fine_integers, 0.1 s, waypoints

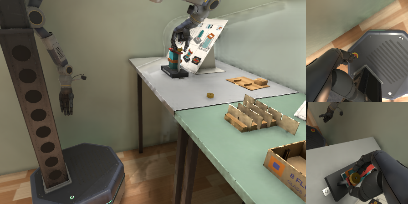R 524 -233 941, 0 0 -100, -31 95 0, 35, tips 15 22 124, 24 72 125, 6 72 125, -10 40 66, -21 39 59. L 43 153 564, -16 -71 -69, 2 -70 72, 96, tips 15 12 123, 21 -106 124, 4 -106 125, -13 -107 122, -28 -104 102. Base. Camera -106 -953 1109, 50 75 -43, 84 -55 1
52405,-23254,94072,-4856,31015,7,3475,1488,2188,12418,2353,7173,12531,601,7153,12481,-1003,4027,6588,-2106,3865,5936,4257,15264,56397,23351,-560,-1954,9600,1503,1200,12308,2110,-10567,12423,401,-10621,12529,-1256,-10691,12154,-2816,-10437,10222,0,0,0

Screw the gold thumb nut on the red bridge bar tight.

52378,-23211,94118,-7927,30392,4,2535,1487,2677,12418,2353,6683,12531,601,6761,12482,-1008,4035,6581,-2137,3963,5796,4232,15239,56409,23366,-605,-1956,9600,1501,1198,12309,2112,-10566,12424,401,-10619,12530,-1257,-10690,12154,-2817,-10436,10223,13,80,1
